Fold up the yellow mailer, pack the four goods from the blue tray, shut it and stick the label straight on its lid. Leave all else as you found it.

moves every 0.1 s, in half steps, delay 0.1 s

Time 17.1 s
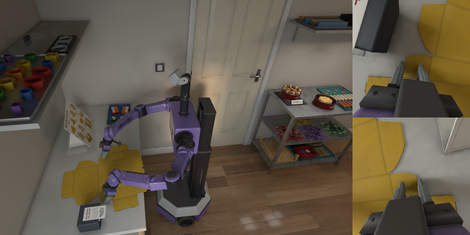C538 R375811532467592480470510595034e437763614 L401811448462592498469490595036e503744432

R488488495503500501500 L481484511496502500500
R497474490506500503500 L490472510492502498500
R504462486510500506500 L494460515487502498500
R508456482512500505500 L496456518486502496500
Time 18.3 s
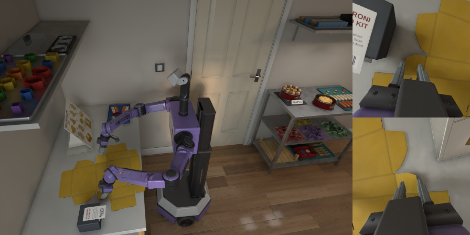C538 R372805534469591472471519594033e437763618 L399805447459591506471481594034e504744432

R506536485476500493500 L494534515523500508500
R508498477480500493500 L494498522520500507500
R507478480476500493500 L495474519523500508500
R505458481469500490500 L495456516530500509500
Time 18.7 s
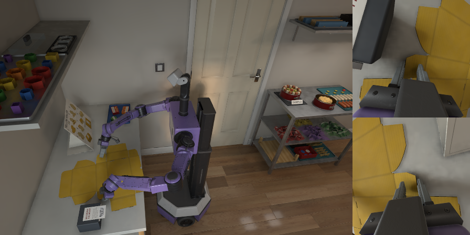C538 R372809533473588461472531591034e437767621 L398809449456588517472469591035e505745432

R509444475466500489500e502508517 L493442524534500511500
R512442464473500492500e501504497 L490442535528500510500
R514450456484500495500 L486450544
R516462446496500500500 L483464555503500501500
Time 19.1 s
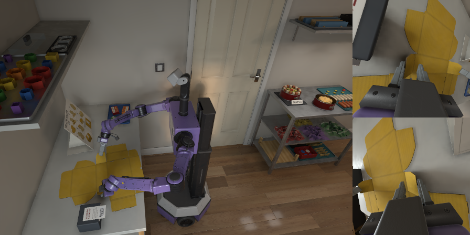C538 R374800528477582447474547584033e437768623 L397800453451581531474452584035e507746431

R517478440508500502500 L480478559492500498500
R519494439517500506500 L480494563483500494500e458490512
R520506437523500508500 L480506563477500492500e450484516
R521516438523500508500 L480518563477500492500e446488518
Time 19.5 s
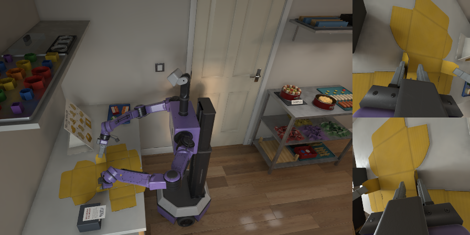C538 R377797518476584451473543586033e437764615 L394797463452584527473457586034e503743432

R519524439520500507500 L481524561479500495500e447488520
R517534447516500505500 L484534554484500495500e452492520
R515542453514500504500 L487542546486500496500
R513546465511500503500 L490546535491500496500
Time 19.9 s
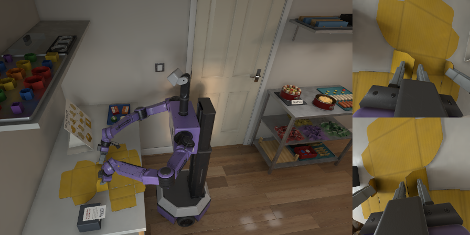C538 R380801509473588461472532591033e439760602 L391801473455588517472468591034e495741435

R510544476508500502500 L493544524492500498500
R505532488 L496532514
L498516508
R501506497
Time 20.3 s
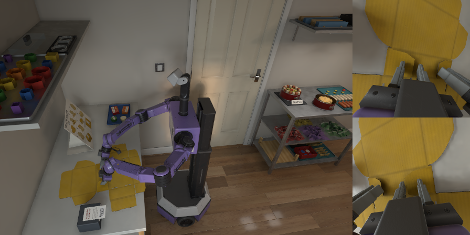C538 R381808505472589465472527592033e442761595 L390808477457589513471473592034e489741438

hold
hold
hold
R498486505497500499500e495504512 L502484495504500500500
R495468512495500498500e490500524 L504468486505500502500
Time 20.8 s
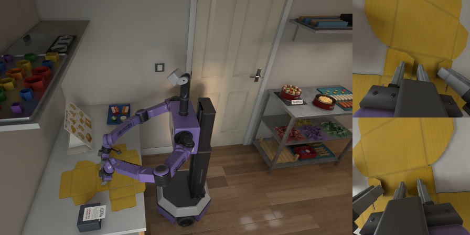C538 R381807505472589465471527592033e442761594 L390807477457589513472473592034e489741438

R490450528492500498500e482498542 L509448470508500502500
R487438543491500496500 L516438459508500502500
R492428555495500498500 L526430447
R504424562501498497500 L540428444502500499500
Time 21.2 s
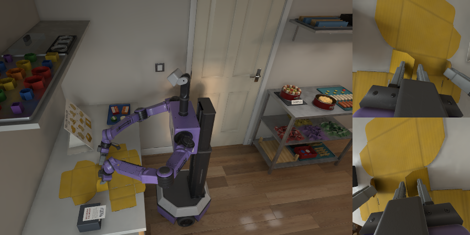C538 R380800509473588462472531591033e440760600 L391800472456588516472469591034e493741436

R547438572511496494500e479484578 L579440456497502490500
R592460584517494489500e480492589 L623460475492504482500
R622492597523494487500e486500604 L656488489489504476500
R633516605523496487500e492502605 L670514493486504475500
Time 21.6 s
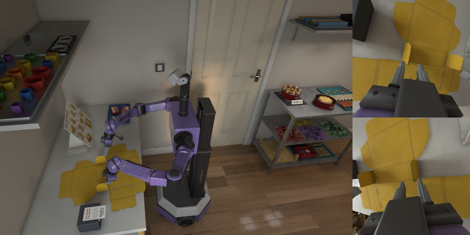C538 R388790521477591465471528592033e436758613 L405790465461591515471472592034e505741432

R629540609522496490500e500508607 L670540488486504478500
R625556609521498493500e507512604 L666556481488504482500
R616570607521498493500e513516598 L658568479489502483500
R606576597519498494500e516518583 L645574481490502485500
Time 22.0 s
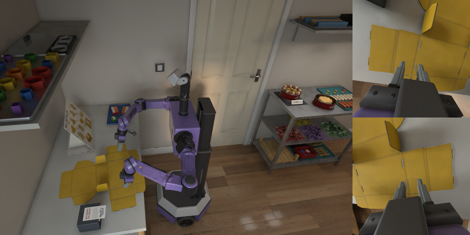C538 R409796539481595476470518594033e436759631 L433796463471595509471482594034e525749429

R577582569e517528559 L604582490491500489500
R546582538e514532533 L563582497493500492500
R522562515505500497500e509528511 L526562502
hold
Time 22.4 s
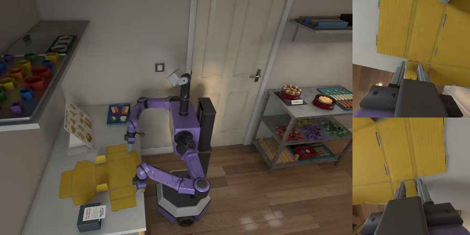C538 R421809550483597482470512595033e439763642 L449809461476597505470488595034e542758432

L503512501
hold
hold
R507506492 L500504509
R511506483 L498502517
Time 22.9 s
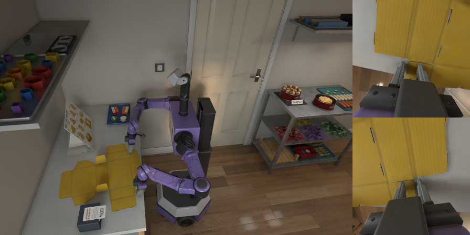C538 R422811550483597484470511595033e439765642 L450811461476597504470489595034e542758433

R513506479 L497502520
R511504478 L495500516
R506496483499502498500 L497494511499500498500
R504486486503500501500 L497484506495500498500
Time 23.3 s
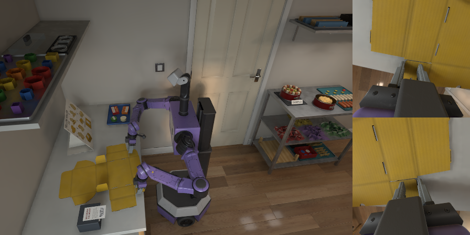C538 R423811548483597485470510595035e438764639 L449811464477597504470489595035e540758432

R505474488508500502500e491478475 L496472509492502498500
R507464487511500503500e489468467 L496462514489502497500
R508460482514500504500e488464458 L496460518486500496500
R508460477514500504500 L494462522486500496500
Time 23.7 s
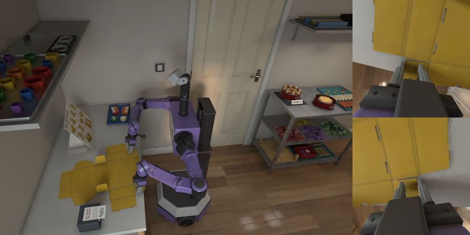C538 R423808547481598490470504595035e437761636 L449808464479598498470495595036e538756431

R510462472 L491464525
R509466475500500500500 L493466524500500500500
R501480502484500495500 L501480497516500505500
R492502532466500489500e518548586 L510502469533500509500
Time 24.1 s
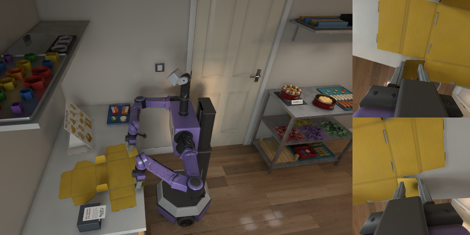C538 R424801544479598497470497595035e435754630 L448801466481598491470503595036e532753430

R487542542456500486500e534592616 L513542458544500514500
R491570533454500487500e547606609 L510570469545500516500
R498564505465500490500e538584564 L501562497535500513500
R505536484476500493500e522548522 L493534516523498508500
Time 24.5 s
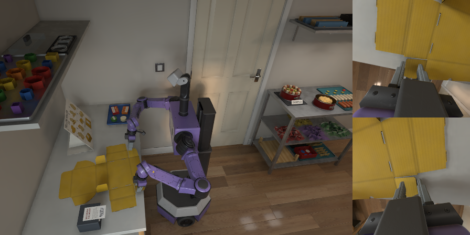C538 R423807549487595473471522593033e441768647 L450807462474595515471478593034e547762434

R507500476480500493500e511526508 L491500521520500507500
R505474481477500492500 L494474517523500508500
R505456481470500491500 L495454519530500509500
R508442477465500490500 L494442526534500511500
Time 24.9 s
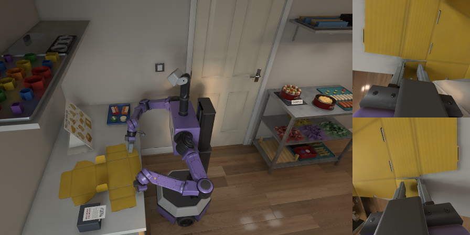C538 R423809546490592463472533590034e443771649 L449809464470592525472467590035e548763435

R513444465472500490500 L490444535527500508500
R514450456e491498480 L486450544516500505500
R517464445497500499500e479490450 L483464553503500501500
R519478439508500502500e472482433 L482478558492500498500
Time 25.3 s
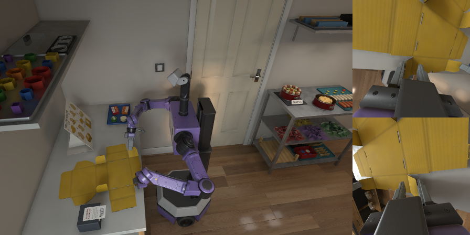C538 R425799540495585448474549583033e442771648 L447799470466586539474452583035e547763435

R518494437517500506500e469472419 L480494563484500495500
R520506437523500508500e471468411 L480506563478500494500
R521516438523500508500e478470407 L480518563478500494500
R519524439520500507500e486478416 L483526560480500493500
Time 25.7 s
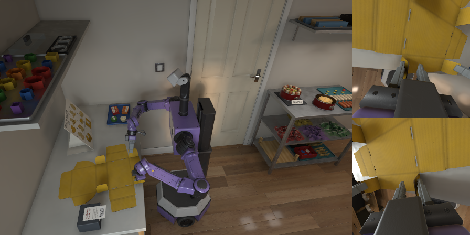C538 R428797531493589455473541587033e438768637 L444797479468589532473459587034e540759432

R518534446516500505500e493490426 L484534554484500495500
R516542455512500505500e499502436 L487542546486500496500
R511546466509500504500e503510455 L488546536490500499500
R507544476506500503500e504514466 L491544525494500497500
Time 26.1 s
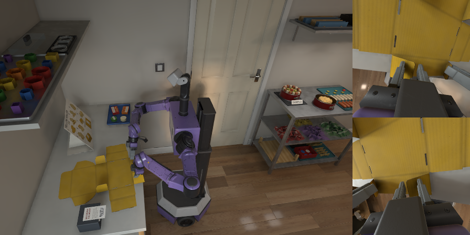C538 R431803522490593465472531591033e437765624 L442802489471593522471469591034e527751429

R504532486e504512482 L496530514
Re502508492 L498516505
hold
R502504499500500500500
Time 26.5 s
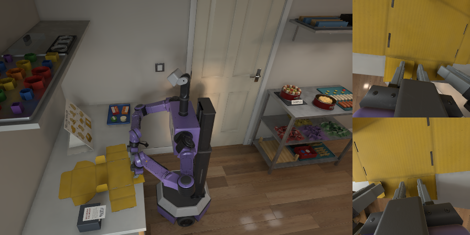C538 R432808519488594468471528592033e437767620 L440808492473594520471473592034e521749429

hold
hold
R498486505497500499500 L502484495501500502500
R496468514496500497500 L504466486504500503500
R490448528492500498500e495484537 L510448472506500503500
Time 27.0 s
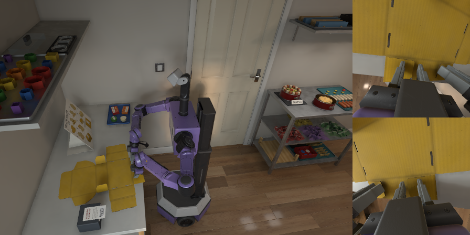C538 R432807519488594468471528592033e437766621 L441807491472594520471472592034e523749429

R487438542492500498500e496484550 L514440460508500502500
R484430550e496474550 L516432450
R481426556500500500506e496464550 L517428440500500500504
R469434581510500501500e498454558 L522434412491500496500
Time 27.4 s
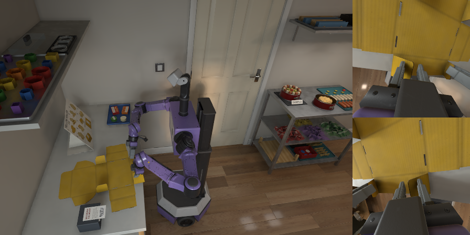C538 R430799525489593464472531591033e436763627 L442799486471593523472469591034e530753430

R452450607518500504508e503456567 L525448383484500493512
R425482617523500505500e507470571 L510480362477500492500
R402512612525500509510e510488559 L487510352476500493510
R382540593522500511500e510508543 L461540355475500496500
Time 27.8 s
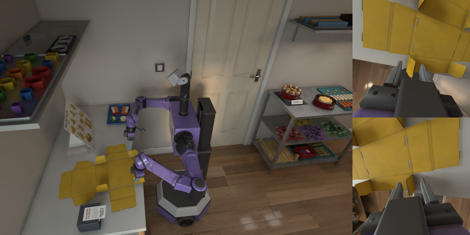C538 R423790540487595471471524593047e436757637 L446789469473595517471475592047e537756431

R373558577520500512508e508524523 L441560361477500499508
R376572564517502514500e507534508 L433572375478498501500
R389580552514502513500e506540499 L437580391480498502500
R421584535510502510500e506542494 L456584424485498502500
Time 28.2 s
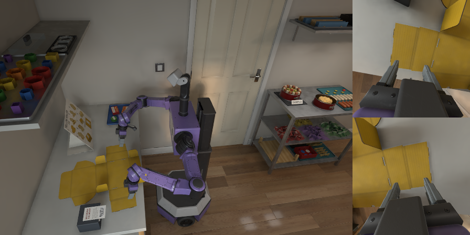C538 R403798554481597482470512595065e438759643 L438797446474597505471487595065e534755430

R457580517 L474580457489500501500
R484556504 L489556483
L495530496
R500510500 L499510498
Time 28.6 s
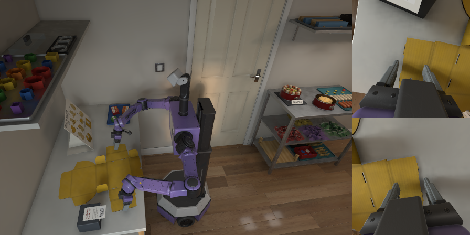C538 R393811558477597487470506595065e439766642 L432811436474597498470494595065e529753430

hold
hold
R506506490 L500502512
R510506481 L496502523
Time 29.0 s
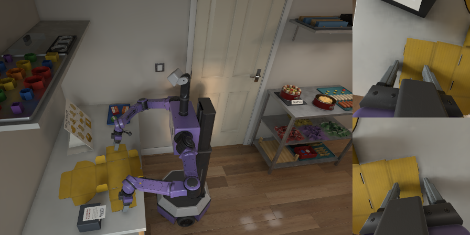C538 R393811558477596487470506595065e439766642 L432811436474596498470494595065e529753430

R511506478 L497502527
R509504479499498498500 L495500521
R506496483502498499500 L497494511497498499500
R504486486507500501500 L497484506492500498500
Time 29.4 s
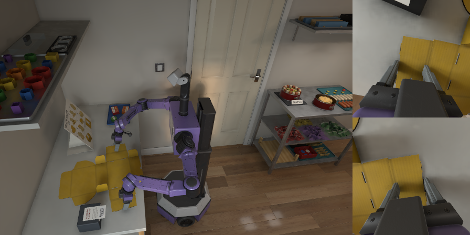C538 R394811556476596488470504595066e438765640 L431811440474596497470494595066e528753430

R506476485514500504500e490480469 L496474509484500495500
R507466484520500507500e488474458 L494466515478500494500
R510464481525500509500 L493464520473500492500
R511464474528500510500 L491464525470500491500
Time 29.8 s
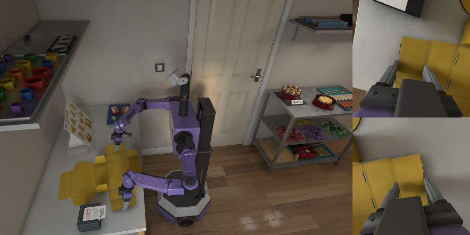C538 R394808555474597496470496595067e437762636 L431808440477597489470504595068e526751429

R512468468531500510500 L490468531469500490500
R514470463530500509500 L489470534470500491500
R514474460522500506500 L487474539480502493500
R514476463508498502500 L487478535
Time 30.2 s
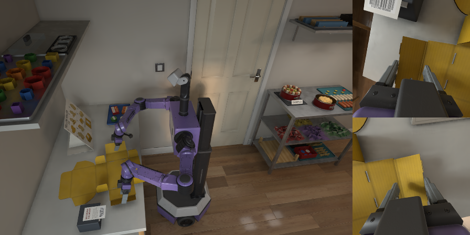C538 R395802552468594514471476593068e435754625 L430802443482594470470524592068e518746429

R505480488486498496500e500504512 L496480509514502504500
R496486518466500489500e500526566 L505486479533500509500
R486510544456500486500e507552608 L513508454544500514500
R482534558451500486500e518564623 L518534442548500517500
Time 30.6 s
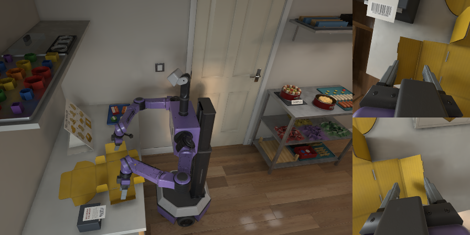C538 R396798550470595510470481594065e435754628 L430798444482595475470519594065e521747429

R486564549453500485500e528580608 L518562454548500517500
R491576530455500484500e532578587 L509576470545500516500
R498558501464500488500e524562548 L499558498535500513500
R505528481476500493500 L494530517523500508500
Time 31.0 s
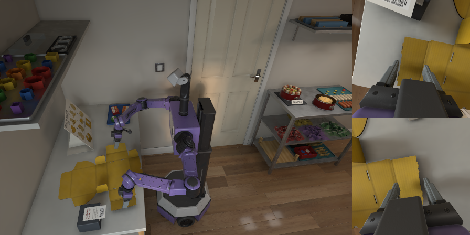C538 R394806557477596487470506595065e439764641 L432806438474597498470493595065e530753430

R507494476482500496500 L493494524517500506500
R507472480484500495500 L495472519516500505500
R506454478483500494500 L494452522517500506500
R510442469483500494490e495490491 L490442531516500505490
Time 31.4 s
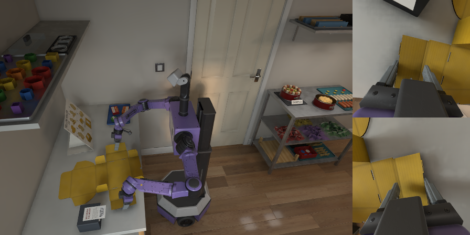C538 R394808555481595474470519594066e440768644 L431808440470595510470480593066e531754430

R510448469 L490448531512500505500
R509464475 L492464523
R504480486497500499500 L495480512
hold
